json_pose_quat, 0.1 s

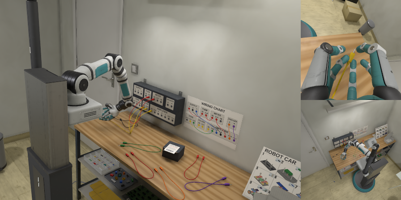R 475 336 871, -51 58 -63, 84 49 -23, 40, tips 0 -36 147, 35 -11 146, 21 29 147, 0 11 145, -7 -10 145. Base. Camera -544 -1134 1688, 68 65 -34, 71 -70 9
{"arm": {"position": [0.475, 0.336, 0.871], "rotation": [0.415, -0.491, -0.757, -0.115], "gripper": 0.040, "thumb": [0.000, -0.036, 0.147], "index": [0.035, -0.011, 0.146], "middle": [0.021, 0.029, 0.147], "ring": [0.000, 0.011, 0.145], "little": [-0.007, -0.010, 0.145]}, "base": [0.000, 0.000, 0.000]}

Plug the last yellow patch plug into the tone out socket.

{"arm": {"position": [0.483, 0.337, 0.887], "rotation": [0.425, -0.538, -0.709, -0.165], "gripper": 0.025, "middle": [0.021, 0.030, 0.147], "ring": [-0.003, -0.001, 0.140], "little": [-0.003, 0.001, 0.142]}}
